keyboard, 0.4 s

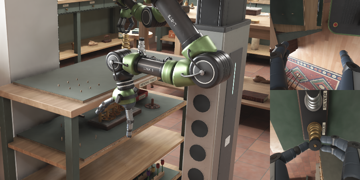R -40 412 2283, -1 100 -2, -56 -2 -83, 25, tips 0 -21 129, 12 21 131, -12 20 131. L -60 573 1373, -31 92 23, 74 39 -55, 126, tips 0 75 145, 12 -74 147, -12 -74 147. Base. Camera 565, 1 31 95, 100 -3 0

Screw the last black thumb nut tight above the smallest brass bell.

R> q25 x3 thumb 0 1 -1 index 0 -3 -1 middle 0 -2 -1
